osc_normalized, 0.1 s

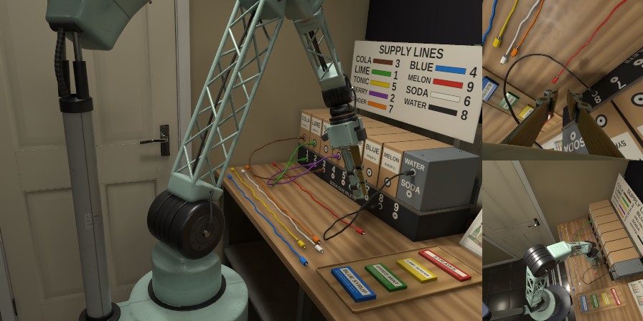R 208 -629 139, -28 -20 -94, 55 -83 1, 25. Base. Camera -791 156 638, 89 -32 -32, -33 -94 2

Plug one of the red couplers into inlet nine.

[-0.014, 0.015, -0.027, 0.015, 0.008, -0.112, 0.72, 0.000, 0.000, 0.000]
